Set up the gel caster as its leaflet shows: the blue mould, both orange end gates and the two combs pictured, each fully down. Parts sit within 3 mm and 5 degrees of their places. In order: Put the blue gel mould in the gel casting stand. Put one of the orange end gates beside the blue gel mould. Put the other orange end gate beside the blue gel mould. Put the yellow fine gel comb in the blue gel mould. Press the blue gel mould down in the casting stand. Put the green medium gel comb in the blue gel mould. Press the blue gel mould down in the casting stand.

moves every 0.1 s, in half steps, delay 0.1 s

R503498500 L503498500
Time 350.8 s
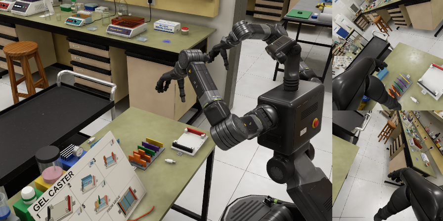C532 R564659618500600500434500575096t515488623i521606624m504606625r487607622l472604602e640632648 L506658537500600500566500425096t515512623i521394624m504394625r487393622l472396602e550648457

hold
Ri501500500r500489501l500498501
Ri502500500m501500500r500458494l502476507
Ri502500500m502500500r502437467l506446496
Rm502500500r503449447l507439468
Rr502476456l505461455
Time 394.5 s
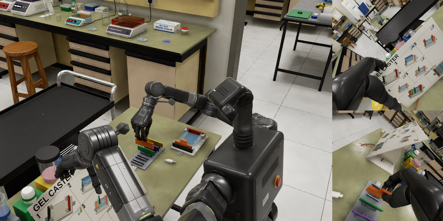C532 R478709534497600496449495414003t515537624i524554625m506556625r490540558l478541552e560692574 L441658410500600500580500440096t515512623i521394624m504394625r487393622l472396602e501648342

R594500569r500501499l500501499e589508535
R592500565
R592500565
R592500565r500501499
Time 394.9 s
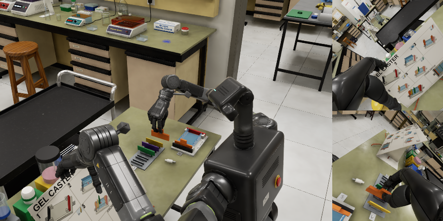C532 R496709547497600496449495414003t515537624i524554625m506556625r490541557l478542551e578694580 L441658411500600500580500440096t515512623i521394624m504394625r487393622l472396602e501649342

R592500568
R594502569
R592502568e590490504
R592500568e589486501
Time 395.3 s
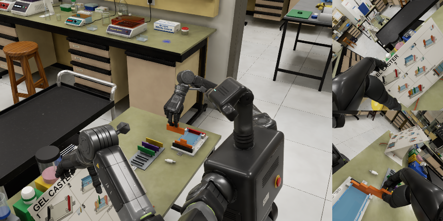C532 R514709561497600496449495414003t515537624i524554625m506556625r490542556l478542551e596694582 L441658411500600500580500440096t515512623i521394624m504394625r487393622l472396602e501648342

R594500566e586486496
R588504564e579488492
R570522551
R546542535
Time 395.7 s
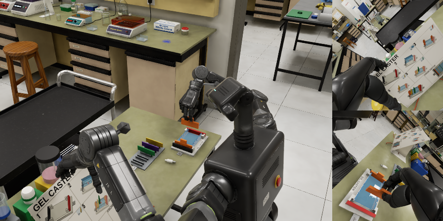C532 R532710573497600496449495414003t515537624i524554625m506556625r490542556l478542551e613691581 L441658411500600500580500440096t515512623i521394624m504394625r487393622l472396602e501648342

R521550516
R508544507
R501528498
hold
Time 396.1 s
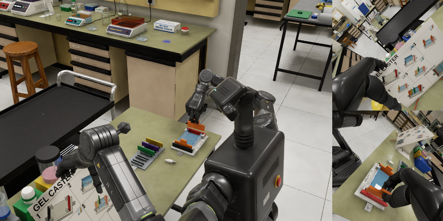C532 R536719577497600496450495414003t515537624i524554625m506556625r490542556l478542551e617693580 L441658411500600500580500440096t515512623i521394624m504394625r487393622l472396602e501648342

hold
hold
R498498499500502500500
R495500496500508500500
R495504496500510500500
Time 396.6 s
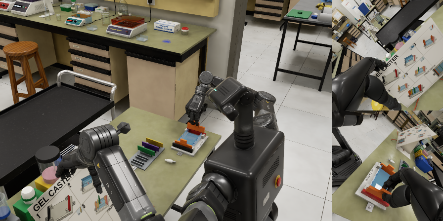C532 R536720576497600496449495414003t515537624i524554625m506556625r490542556l478542551e617693580 L441658411500600500580500440096t515512623i521394624m504394625r487393622l472396602e501648342

R497506497
R501508498
R501508498
R500510500
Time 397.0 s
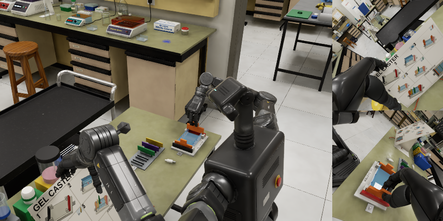C532 R536721576497600496446495416003t515537624i524554625m506556625r490542556l478542551e618693579 L441658411500600500580500440096t515512623i521394624m504394625r487393622l472396602e501648342

R500510500
R500512500
R500512500
R500510500
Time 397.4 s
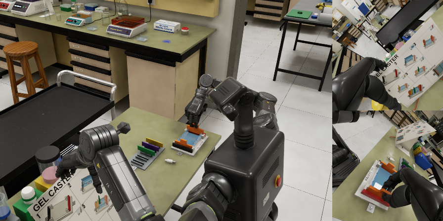C532 R536724576497600496446495416003t515537624i524554625m506556625r490542556l478542551e618694579 L441658411500600500580500440096t515512623i521394624m504394625r487393622l472396602e501648342

R500510500
R501508498
R501506498
R502504501
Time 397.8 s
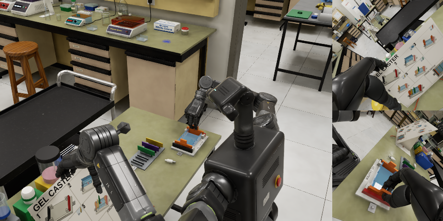C532 R536726576497600496446495416003t515537624i524554625m506556625r490542556l478542551e619694579 L441658411500600500580500440096t515512623i521394624m504394625r487393622l472396602e501648342

hold
hold
R500500500
hold
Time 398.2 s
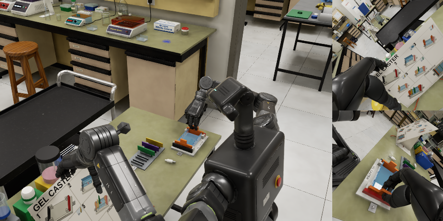C532 R536726576497600496446495416003t515537624i524554625m506556625r490542556l478542551e619694579 L441658410500600500580500440096t515512623i521394624m504394625r487393622l472396602e501648342

Rt502513495i498492497m500494497r500501500
Rt501504499i499497499m500498499
Rt500499500i500501500m500501500r500499500
Rt500499500i500502500m500502500r500499500
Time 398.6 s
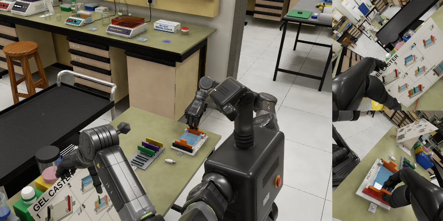C532 R536726576497600496446495416004t515536624i524555626m506556625r490543556l478542551e619694579 L441658411500600500580500440096t515512623i521394624m504394625r487393622l472396602e501648342

Rt500499500i500502500m500502500
Rt500498500i500502500m500502500
Rt500495500i500506500m500504500r500500501l500499501
Rt500496500r500498503l500500503
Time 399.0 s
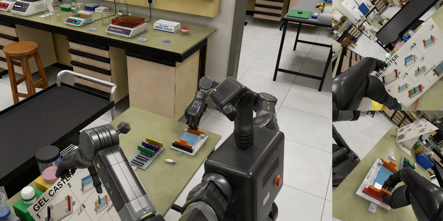C532 R536726576497600496446495416011t515533624i524558626m506559625r490542556l478542551e619694579 L441658411500600500580500440096t515512623i521394624m504394625r487393622l472396602e501648342

Rt500498500r500499506l500499504
Ri499501500r500499504l501497504
R500494500m500501500r500500503l501498504
R500478500r500500502
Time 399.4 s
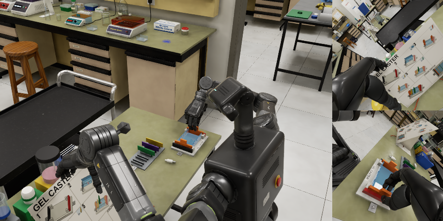C532 R536726576497600496446495416016t515531624i524562626m506562625r491540562l479539556e619694579 L441658411500600500580500440096t515512623i521394624m504394625r487393622l472396602e501648342

R496458499t500501500i500499500r500500504l500500503
R475444492t501505499i500497499m500498500
R451442483t500501500i500499500m500499500
R420460473497498500500t501504499i500498499
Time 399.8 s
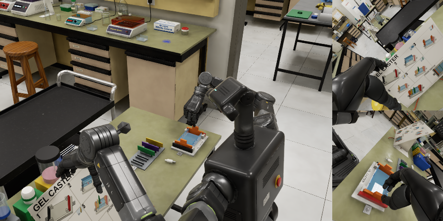C532 R531717574497600496446495416012t515534624i524560625m506561625r491540565l478539559e612694580 L441658411500600500580500440096t515512623i521394624m504394625r487393622l472396602e501648342

R400482468t500499500i500501500e400508511
R388498463497496500500e391508506
R388498463
R388500461
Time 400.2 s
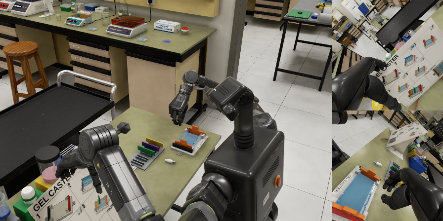C532 R510715568498600494447494415013t515533624i523561625m506561625r491540565l478539559e591696582 L441658411500600500580500440096t515512623i521394624m504394625r487393622l472396602e501648342

R390498462500498503500
R390498462
R393500464500496503500
R406516468
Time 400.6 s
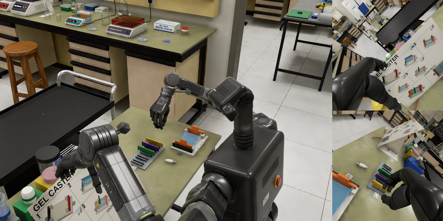C532 R488715560497600494449493414013t515533624i523561625m506561625r491540566l478539559e570695578 L441658411500600500580500440096t515512623i521394624m504394625r487393622l472396602e501648342

R425534474499498502500
R459544486
R486544495e494514495
R503528503
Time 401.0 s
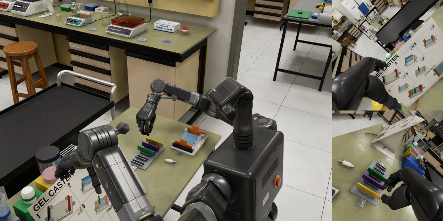C532 R477722557497600493450492414013t515533624i523561625m506561625r491540566l478539559e561698574 L441658410500600500580500440096t515512623i521394624m504394625r487393622l472396602e501648342

hold
hold
hold
hold
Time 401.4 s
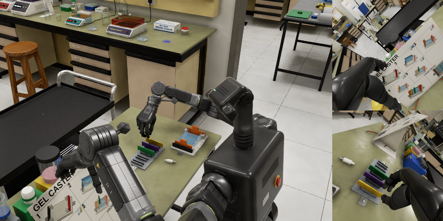C532 R478724557497600493450492414013t515533624i523561625m506561625r491540566l478539559e562698574 L441658410500600500580500440096t515512623i521394624m504394625r487393622l472396602e501648342

R503510500502500501500
R504522498
R504530498
R503526500
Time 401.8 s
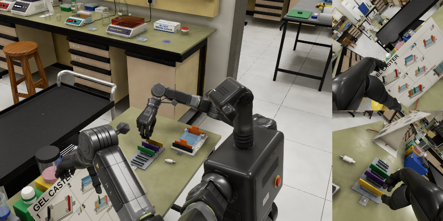C532 R478728557496600494450493414013t515533624i523561625m506561625r491540566l478539559e562700574 L441658410500600500580500440096t515512623i521394624m504394625r487393622l472396602e501648342

R504516501
hold
hold
R503498500t500501500i500499500m500498500
Rt500504500i500496500m500496500
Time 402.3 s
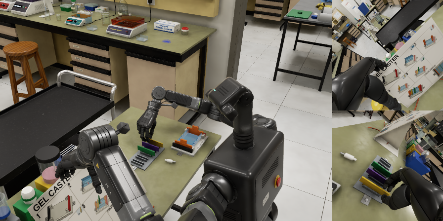C532 R478730557496600494450493414013t515533624i524561625m506561625r491540566l478539559e563701574 L441658410500600500580500440096t515512623i521394624m504394625r487393622l472396602e501648342

Rm500496500
Ri500496500m500496500
Rt500503500i500496500m500496500
Rt500503500i500496500m500496500
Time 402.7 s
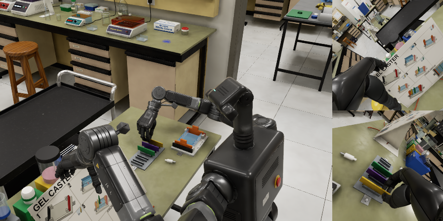C532 R478730557496600494450493414004t515537624i524556625m506556625r491540566l478539559e563701574 L441658411500600500580500440096t515512623i521394624m504394625r487393622l472396602e501648342

Rt500503500i500496500m500495500
Rt500499500m501500500
Rt500504499i500499499m500499499
Rt501509497i499498499m500498498r499501498l501500498
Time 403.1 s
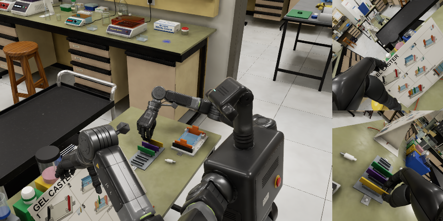C532 R478730557496600494450493414002t515537624i524553625m507554625r491540566l478539559e563701574 L441658410500600500580500440096t515512623i521394624m504394625r487393622l472396602e501648342

R502496501t501513496i499497499m499495498r500500497
R503480500t501511496i499496498l501500497
R503458500i499494498m499494498r500500497
R503428500m500494497r500500497l501500497
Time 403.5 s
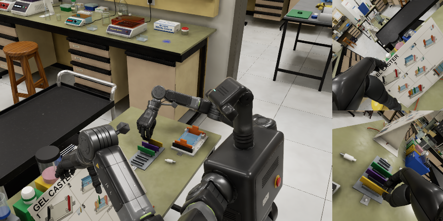C532 R478727557496600494450493414000t515539624i524554625m506554625r490540562l479539556e562700574 L441658411500600500580500440096t515512623i521394624m504394625r487393622l472396602e501648342

R508410499499500502500
R538420502495500506500r500500497l500500498
R574446504489500512500l500500498
R603476510484502515500e611522534
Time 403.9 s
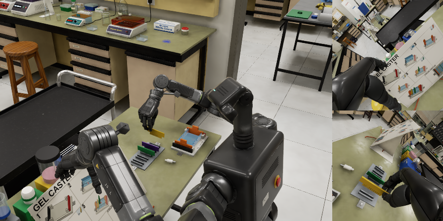C532 R484713556492599491450488414000t515539624i524554625m507553625r491540559l479539554e568696577 L441658410500600500580500440096t515512623i521394624m504394625r487393622l472396602e501648342

R614492510483500517500m499495498r499501498l500501498e628528527
R617502509480500517500e636528518
R614506507480500517500
R604516506481502515500r500501499l500501499
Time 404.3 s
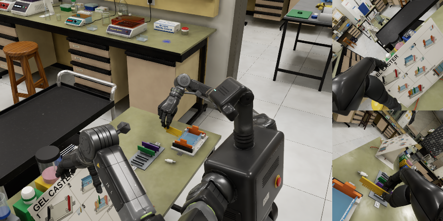C532 R506712558480596479452472417000t515539624i524554625m506553625r490541557l479540552e594701581 L441658411500600500580500440096t515512623i521394624m504394625r487393622l472396602e501649342

R587526504485500514500
R555536503491500508500
R524538503r500502499l500501500
R502526501
